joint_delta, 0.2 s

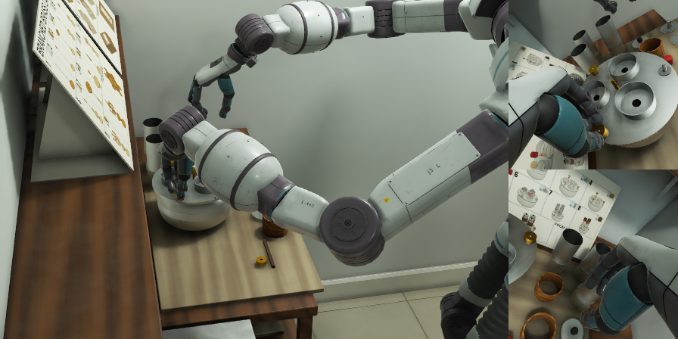R joints 72 51 -61 98 48 -67 42, 783 -269 204, -1 0 -100, 100 6 -1, 32, tips 21 31 153, 34 84 155, 9 84 154. L joints 67 26 -48 78 66 -69 -24, 816 60 161, 0 1 -100, -53 85 0, 12, tips 21 -42 154, 34 -74 155, 9 -73 155. Torso joints 539. Base. Camera 451 1608 1174, 10 -85 -52, -99 -12 1

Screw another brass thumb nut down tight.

R500500500501500499501500t500500500i500500500m500500500 L479510501564369507733498t499499500i500503500m500500500 B500500500
